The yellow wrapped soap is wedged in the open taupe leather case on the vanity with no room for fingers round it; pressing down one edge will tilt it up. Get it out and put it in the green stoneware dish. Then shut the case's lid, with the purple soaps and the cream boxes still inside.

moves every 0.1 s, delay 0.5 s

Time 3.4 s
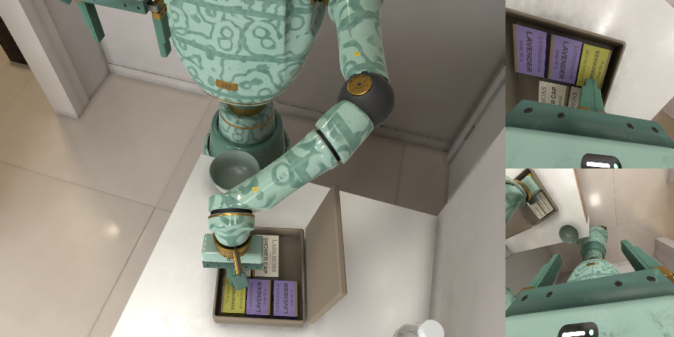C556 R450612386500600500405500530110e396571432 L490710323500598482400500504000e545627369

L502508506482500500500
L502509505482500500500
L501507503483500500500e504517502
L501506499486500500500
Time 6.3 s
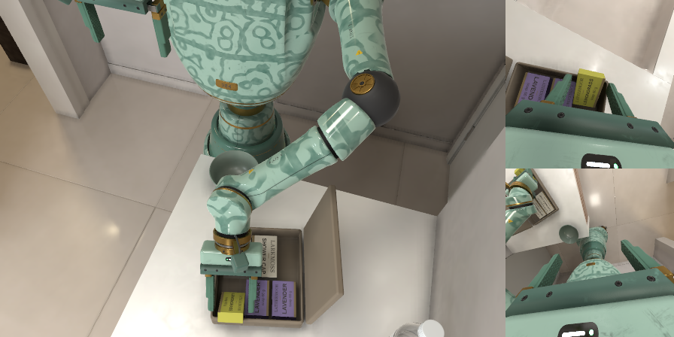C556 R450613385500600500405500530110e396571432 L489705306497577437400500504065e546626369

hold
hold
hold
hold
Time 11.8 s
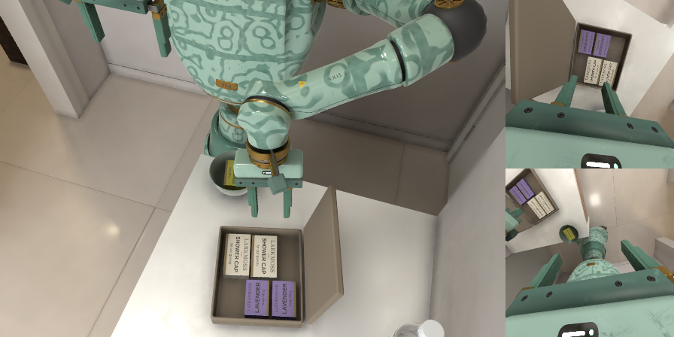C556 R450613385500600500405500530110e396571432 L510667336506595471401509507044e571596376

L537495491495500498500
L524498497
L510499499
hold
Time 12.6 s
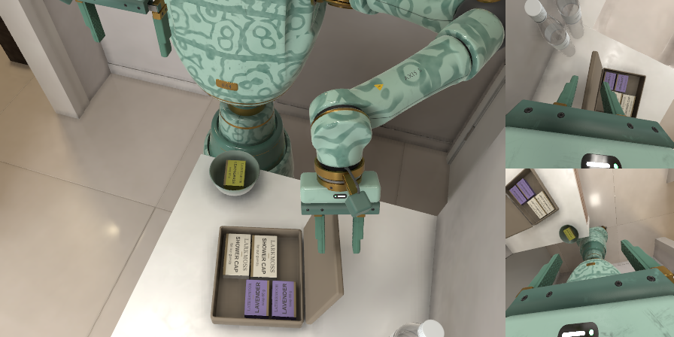C556 R450613385500600500405500530110e396571432 L534657317510590457401514506043e586598383

hold
L500499501
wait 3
L501513502
L501525502499500499497
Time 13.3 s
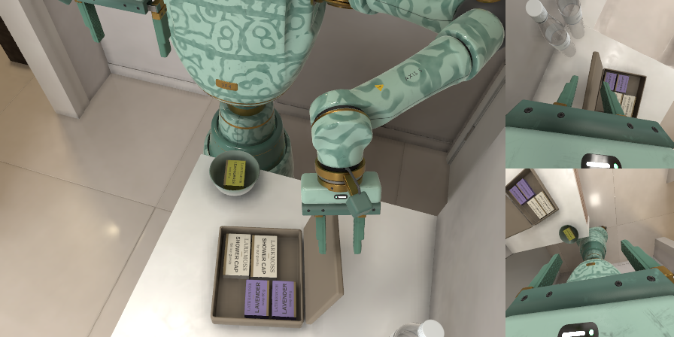C556 R450613385500600500405500530110e396571432 L534657317510590457401514506043e586598383

L494525502499500497500
L483517503499500494494
L469508504499500490500
L458502504500500487497e443487480
L453503503499500485500
L454508503499500484500
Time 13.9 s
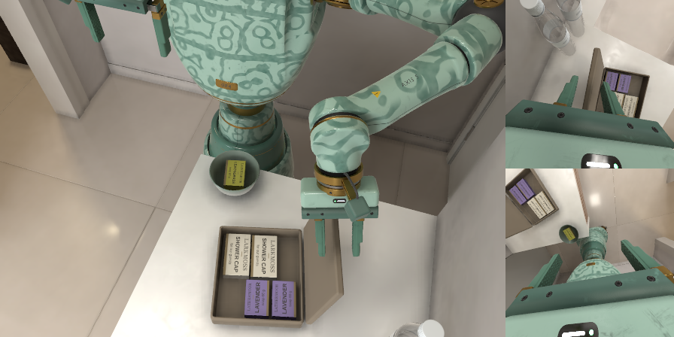C556 R450613385500600500405500530110e396571432 L534664318511590457401515506040e585601381

L456515504499500485500
L458519504499500487503
L461525503499501489500
L464531503499501491505
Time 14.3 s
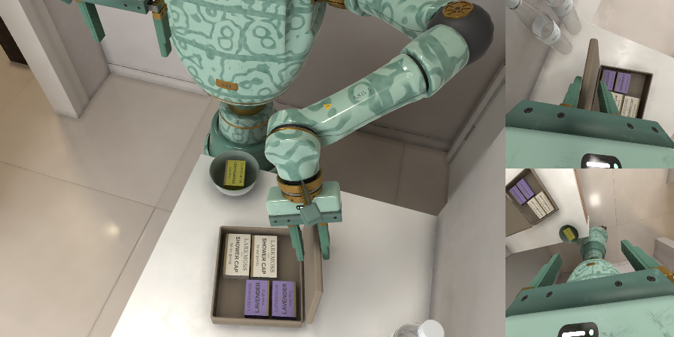C556 R450612385500600500405500530110e396571432 L520668319525586456405531505031e563597373

L470535503499500492500e457539505
L476536502499500492503e462543508
L483533501499500493500
L488528501499501495500
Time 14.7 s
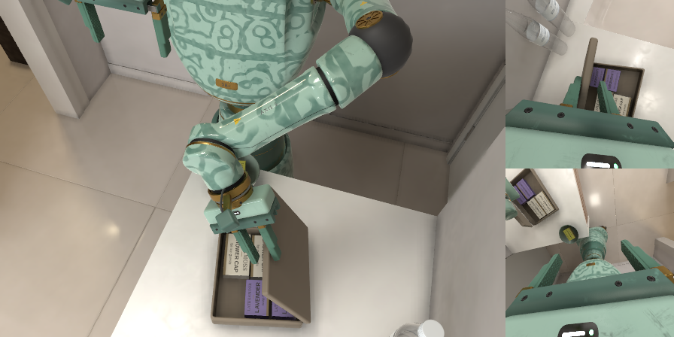C556 R450613385500600500405500530110e396571432 L502675320543578456414551505034e535603371

L492522501500501497500
L494518500
L495516499e494521506
L494515500
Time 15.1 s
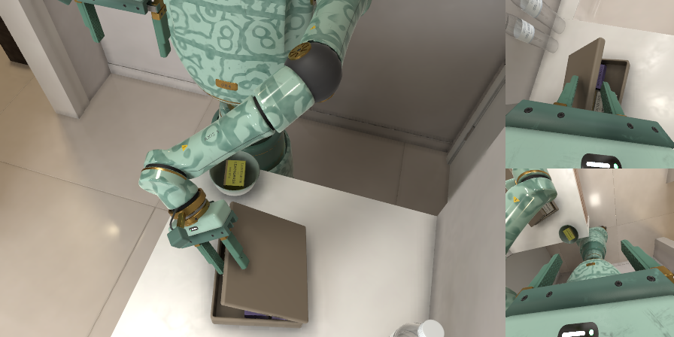C556 R450613385500600500405500530110e396571432 L489690320553572455421561504042e517620374

L492510500
L490505501
L493502501
hold
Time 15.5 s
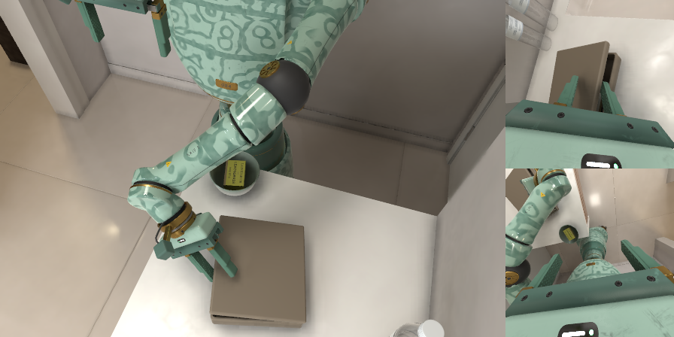C556 R450613385500600500405500530110e396571432 L485699321556569455424565505042e511630378

hold
L500499500
hold
L498498501500500500511
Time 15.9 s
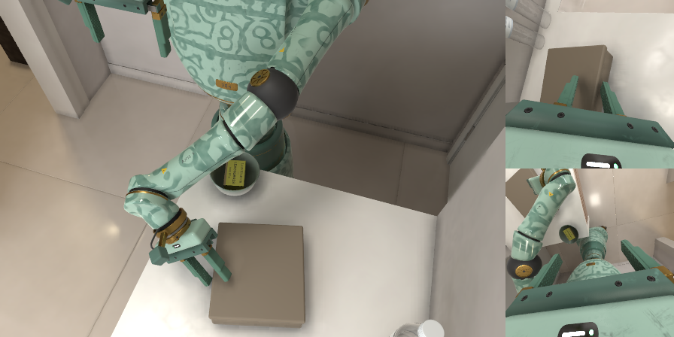C556 R450613385500600500405500530110e396571432 L482703321556570455424564505042e506635381

L492490504
L485481507500500500515
L482473509500500502500
L482469511500500504507
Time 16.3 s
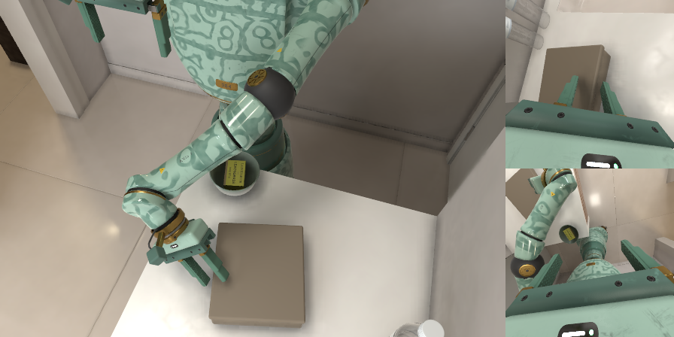C556 R450613385500600500405500530110e396571432 L481703320556570454424564505042e506635381

L487467511500500509500
L491467511501500514508
L495467512501499516500
L496468513501499516505
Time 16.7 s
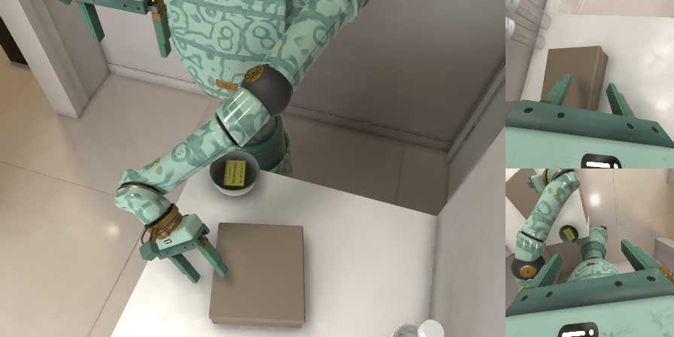C556 R450613385500600500405500530110e396571432 L477698322555570455423564505069e504631382

L497472511501500514500
L498479508502500510500e520480495
L499488505502500506500e510487498
hold
